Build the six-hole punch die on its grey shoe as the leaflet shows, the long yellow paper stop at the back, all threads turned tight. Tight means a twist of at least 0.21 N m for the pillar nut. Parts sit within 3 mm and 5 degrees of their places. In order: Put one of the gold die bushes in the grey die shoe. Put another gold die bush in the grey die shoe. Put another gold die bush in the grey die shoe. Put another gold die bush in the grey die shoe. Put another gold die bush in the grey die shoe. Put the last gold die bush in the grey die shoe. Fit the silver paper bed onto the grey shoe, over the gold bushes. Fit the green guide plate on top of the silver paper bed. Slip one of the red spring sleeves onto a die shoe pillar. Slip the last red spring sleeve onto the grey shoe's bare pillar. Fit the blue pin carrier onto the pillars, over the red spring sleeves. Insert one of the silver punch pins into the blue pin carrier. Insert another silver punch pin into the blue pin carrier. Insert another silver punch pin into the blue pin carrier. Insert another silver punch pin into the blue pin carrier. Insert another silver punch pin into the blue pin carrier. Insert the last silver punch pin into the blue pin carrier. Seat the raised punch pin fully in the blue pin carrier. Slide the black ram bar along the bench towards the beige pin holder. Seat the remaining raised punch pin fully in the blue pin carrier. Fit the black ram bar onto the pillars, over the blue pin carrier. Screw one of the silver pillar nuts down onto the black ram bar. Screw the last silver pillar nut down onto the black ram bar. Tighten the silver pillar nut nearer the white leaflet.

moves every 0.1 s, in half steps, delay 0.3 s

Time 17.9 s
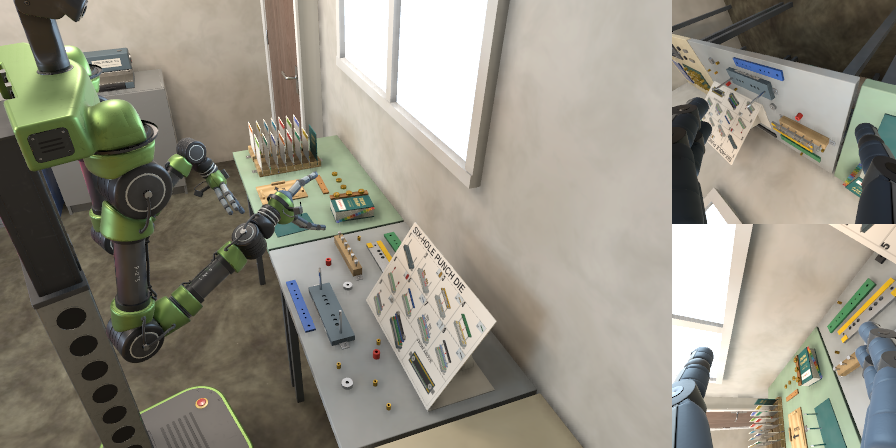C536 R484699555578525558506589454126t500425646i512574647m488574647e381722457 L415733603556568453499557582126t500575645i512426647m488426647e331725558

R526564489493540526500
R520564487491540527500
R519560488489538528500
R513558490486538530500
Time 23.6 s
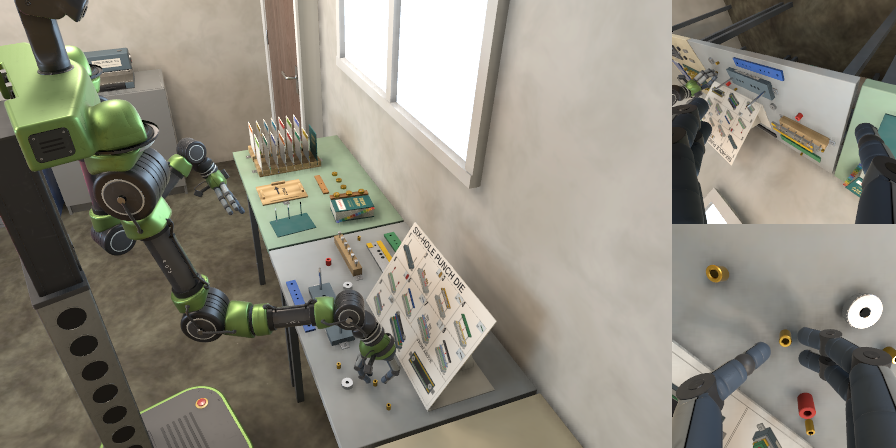C536 R521777467500600500404500528023t500479645i512520646m488520646e418723472 L415733602556568453499557582126t500575645i512426647m488426647e331725558

Rt500499501i500499500m500499500
Ri500500501m500500501
hold
hold
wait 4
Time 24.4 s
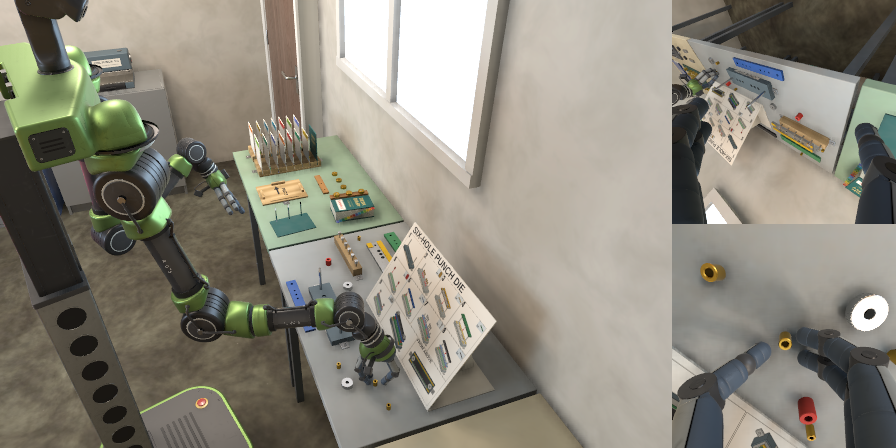C536 R522778467500600500404500528023t500479646i512519647m488520647e418723472 L415733602556568453499557582126t500575645i512426647m488426647e331725558

Rt500502501i500496499m500502500
hold
Ri500496499
Rt500503500i500496499m500502500
Rt500503500i500496499
Rt500504500i500496499
Rt500504499i500496498m500502499
Rt500504499i500496498
Rt500504499i500496499
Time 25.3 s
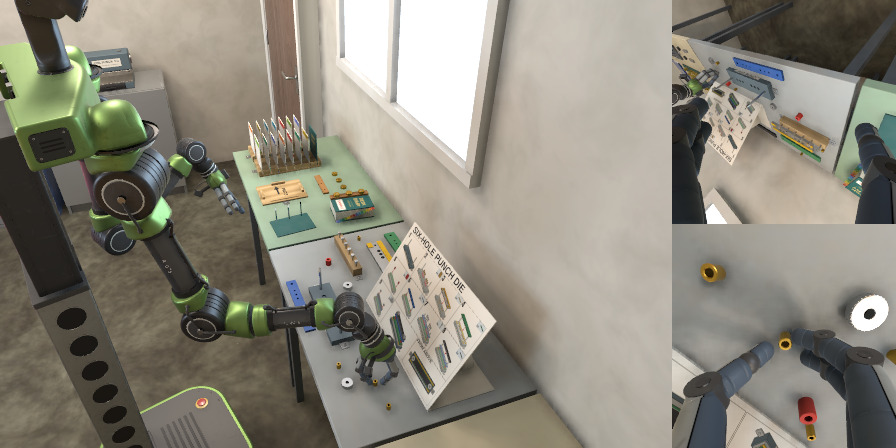C536 R522778467500600500404500528018t500483647i512514646m488522647e418723472 L415733602556568453499557582126t500575645i512426647m488426647e331725558

Rm500503500
Rt500504499m500503500
R500498500i500496498m500503500
Rt500504499m500503500
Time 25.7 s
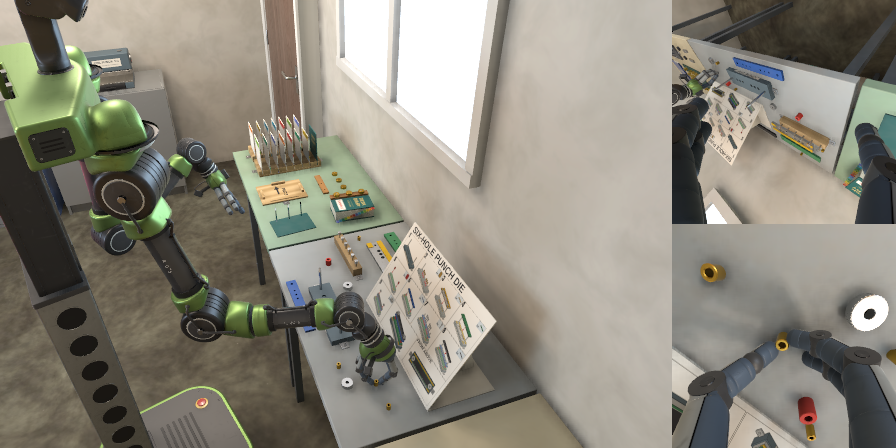C536 R522778467500600500404500528013t500487646i512511644m488524646e418723472 L415733602556568453499557582126t500575645i512426647m488426647e331725558

Rm500503500
R498488501t500505498i500497499m500503500
R495468503m500503500
R490442514500498500500
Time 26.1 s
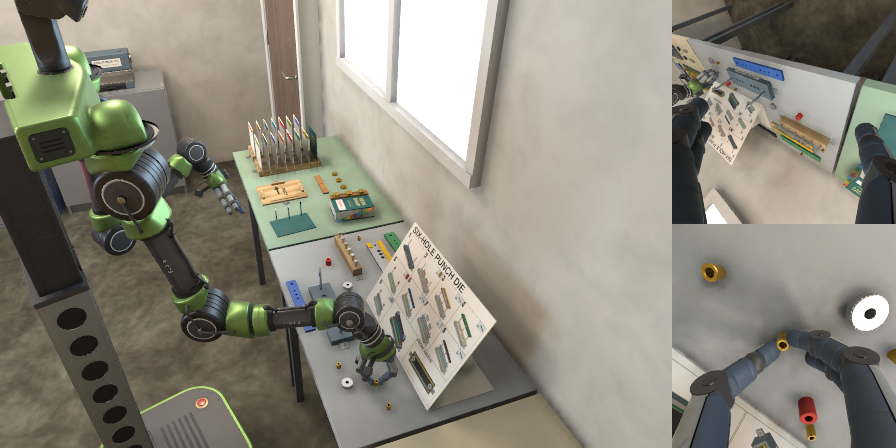C536 R522778467500600500404500528013t500488646i512510645m488527646e418723472 L415733602556568453499557582126t500575645i512426647m488426647e331725558

R483418529500496500500
R473400547500494500500
R465388562
R461386574500494500500
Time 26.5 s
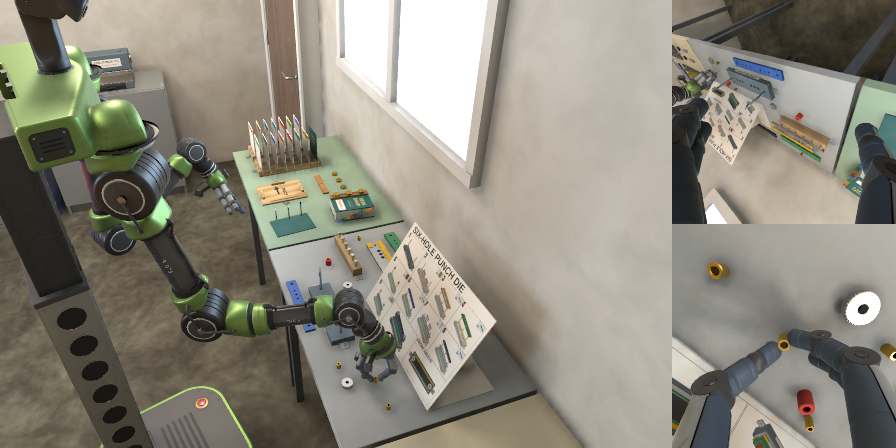C536 R521774468500600500404500528014t500489645i512511645m488530646e418723472 L415733602556568453499557582126t500575645i512426647m488426647e331725558

R456388581500494500500
R452396589501494502500
R449402595501494502500
R447414601501494502500
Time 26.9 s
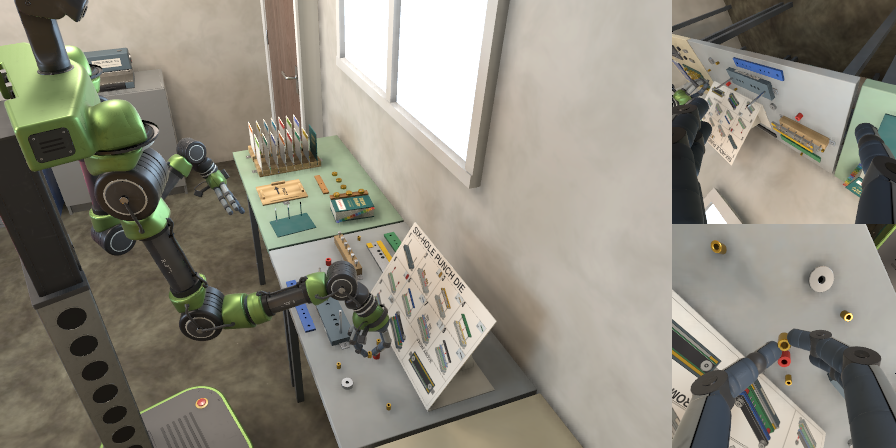C536 R517758476501600500403501525014t500489645i512512645m488530646e416723474 L415733602556568453499557582126t500575645i512426647m488426647e331725558

R445430605501494502500
R446458602
R450486594501496502500
R456522581500496500500
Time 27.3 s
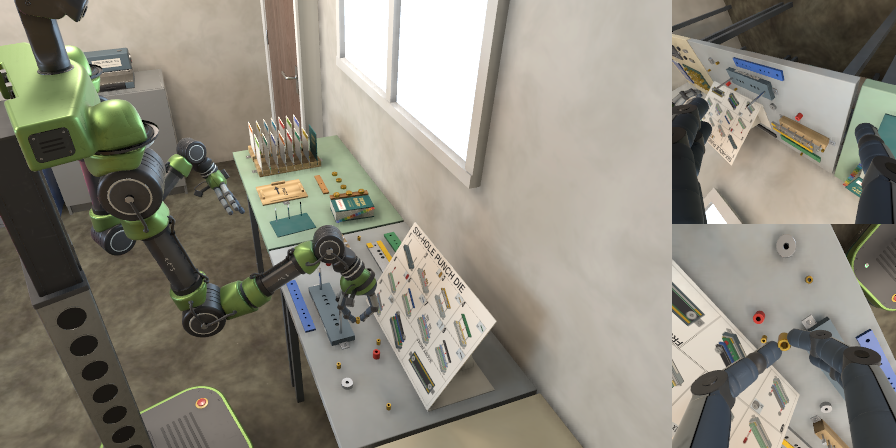C536 R510742492501600500402501521014t500489645i512512645m488530646e416723477 L415733602556568453499557582126t500575645i512426647m488426647e331725558

R462556571500494500500
R468588558
R475614544501494502500
R483626529503494501500
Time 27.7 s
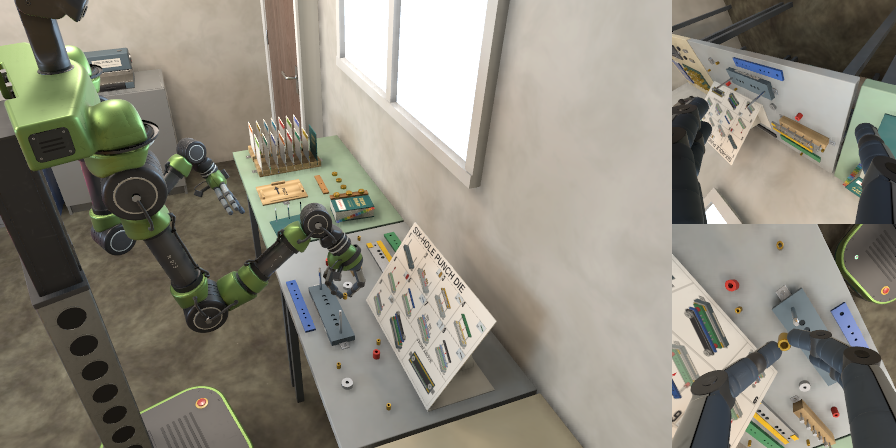C536 R502738507500600500402500519014t500489645i512512645m488530646e415723480 L415733603556568453499557582126t500575645i512426647m488426647e331725558

R488628519502494499500
R492614510
R493592504502496499500
R496562500
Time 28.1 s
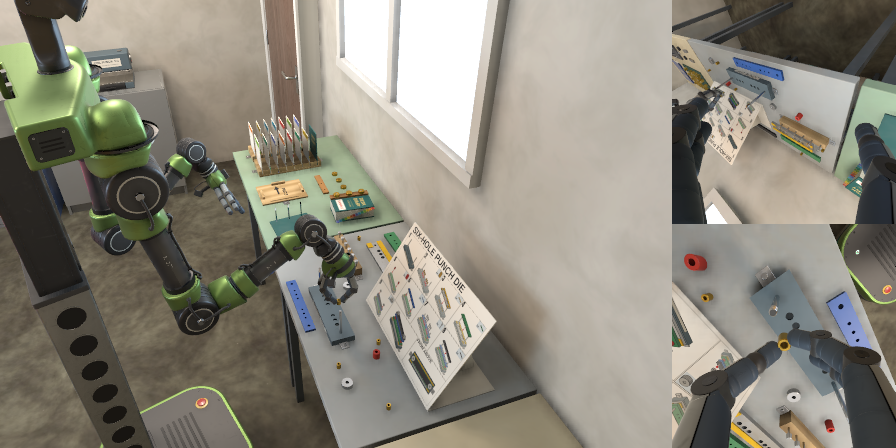C536 R498754516500600500401500516014t500489645i512512645m488530646e409724478 L415733603556568453499557582126t500575645i512426647m488426647e331725558

R497534499
hold
hold
hold
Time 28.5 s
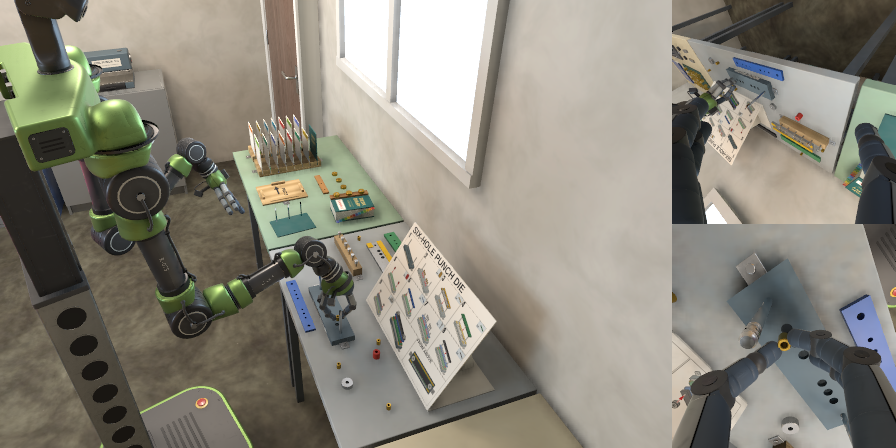C536 R497770517500600500401500514014t500489645i512512645m488530646e405725476 L415733602556568453499557582126t500575645i512426647m488426647e331725558

hold
R495500496497500499500
R492502495
R492504495
R496504498
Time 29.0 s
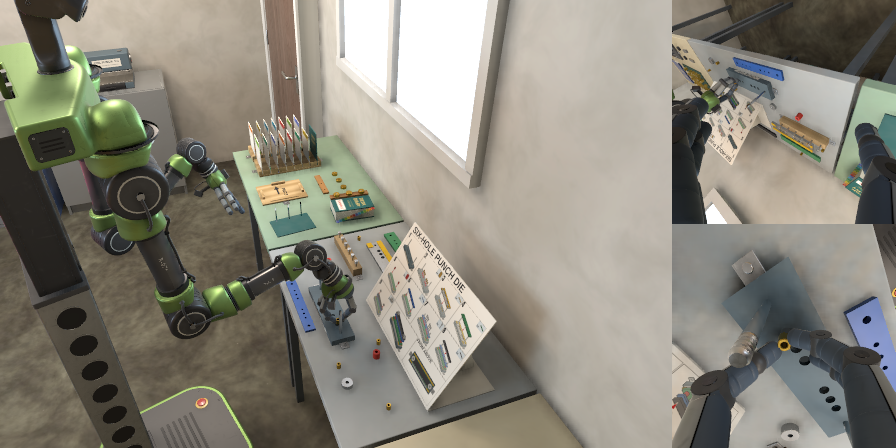C536 R497772517500600501401500513014t500489645i512512645m488530646e405725476 L415733603556568453499557582126t500575645i512426647m488426647e331725558

R497504499
R498504501
R498504501
R500504500
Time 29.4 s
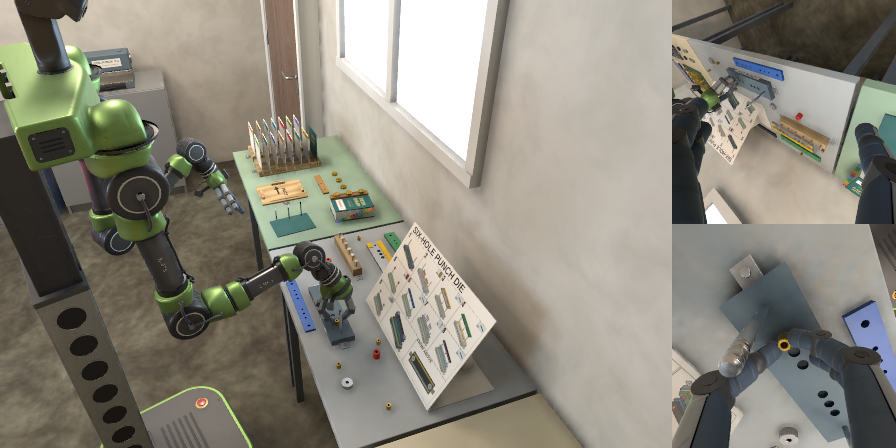C536 R496773516500600499401500513014t500489645i512512645m488530646e404725476 L415733602556568453499557582126t500575645i512426647m488426647e331725558

hold
R499502498
hold
hold
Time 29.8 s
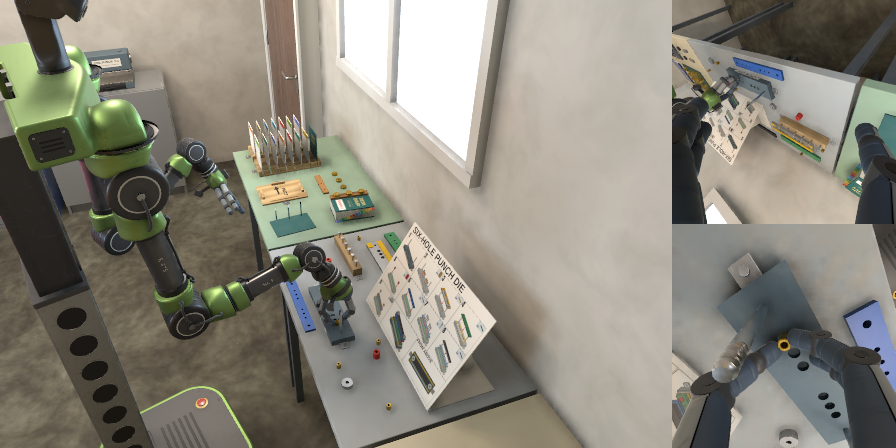C536 R496774517500600499401500513014t500489645i512512645m488530646e404725476 L415733603556568453499557582126t500575645i512426647m488426647e331725558

hold
Rt500500501i500497499m500502500
Rt500500501i500499500m500501500
Rt500499500i500501500
Rt500498499i500502500m500502500
R499486498t500496499i500503500m500503500
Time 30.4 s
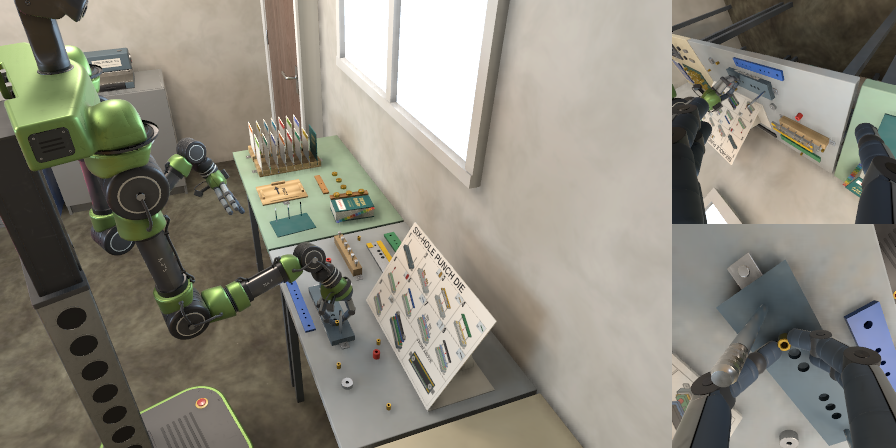C536 R496774517500600499401500513015t500489646i512512645m488531646e404725476 L415733603556568453499557582126t500575645i512426647m488426647e331725558

R501470497t500495500i500504500m500505500
R503464486498494501500t500485500i500511500m500508500
R506470472499488503500i500511501m500505500
R508480448499482503500t500489500i500509501m500501500
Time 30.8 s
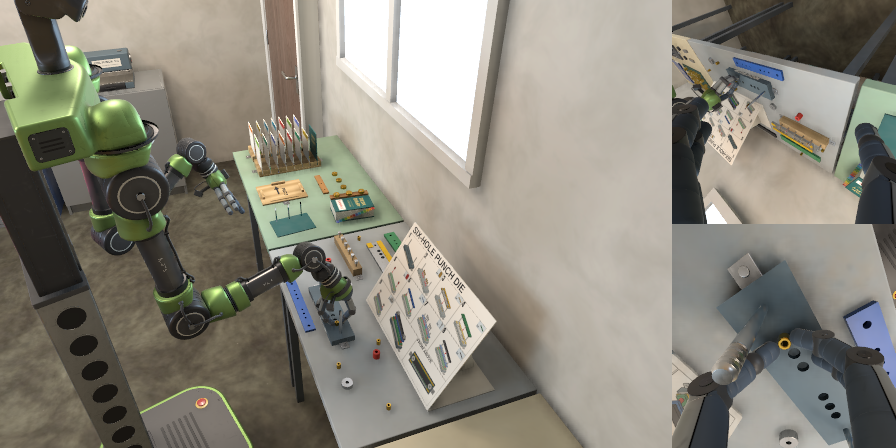C536 R496773517500600499401500513020t500487645i512514645m488533646e404725476 L415733603556568453499557582126t500575645i512426647m488426647e331725558

R508488422499482503500i500505501m500496500
R504496396m500494500
R499506381498496501500m500493500
R496514376500504500500i500501500m500493500
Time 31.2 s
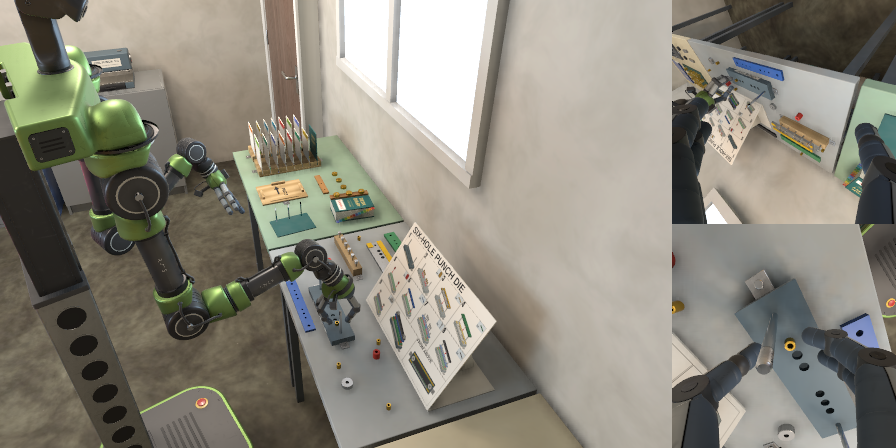C536 R497769512499600499400499507041t500473645i512525646m488538646e404725475 L415733603556568453499557582126t500575645i512426647m488426647e331725558

R494518384501510497500m500494500
R495518404501512497500
R496516429501512497500
R500510458501508497500
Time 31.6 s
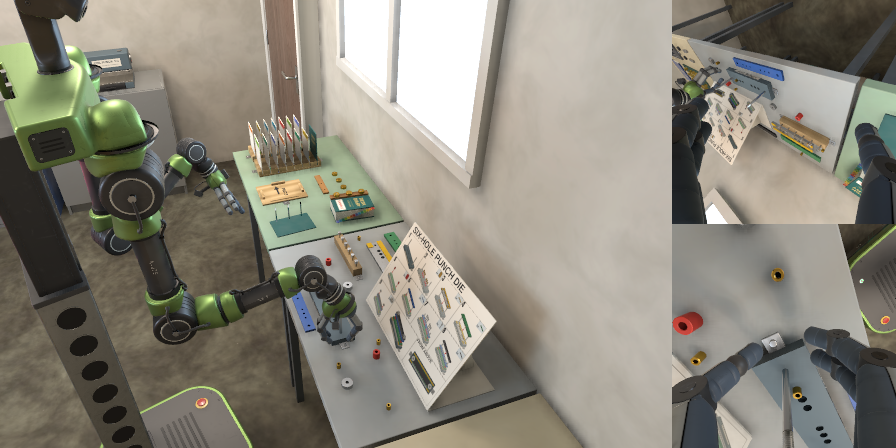C536 R498770491499600499400499505039t500472645i512526647m488530646e397725472 L415733602556568453499557582126t500575645i512426647m488426647e331725558

hold
hold
R498500497
hold
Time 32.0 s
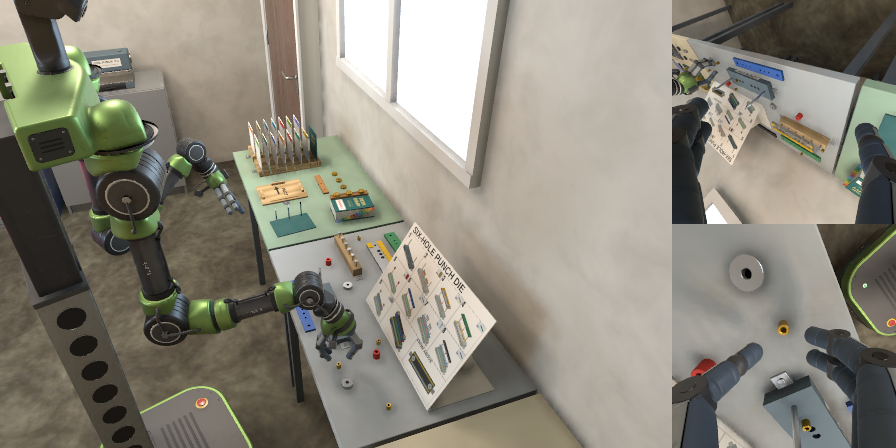C536 R497773482500600500401500510038t500472645i512527647m488528646e395725472 L415733602556568453499557582126t500575645i512426647m488426647e331725558

hold
R499510498t500505500i500495500m500495500
R499520498
R499526498i500495500
R497524499t500505500i500495500m500495500
R497518499t500501500i500499500m500499500
